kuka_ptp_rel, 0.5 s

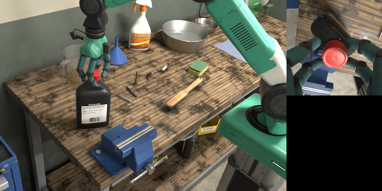R joints 58 41 79 0 60 103, 358 -478 214, 0 0 -100, -95 -32 0, 38, tips 20 -28 146, 18 26 146, -18 26 146, -18 -27 146. Torso joints 927. Camera 879 199 804, -60 -52 -61, -72 69 12

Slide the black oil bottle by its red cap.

GRIP(45.0)
SET_thumb({thumb_x -0.8, thumb_y 2.5, thumb_z 0.3})
SET_index({index_x 0.0, index_y -2.7, index_z -0.2})
SET_middle({middle_x 0.0, middle_y -2.7, middle_z -0.2})
SET_ring({ring_x 0.0, ring_y 2.1, ring_z 0.3})
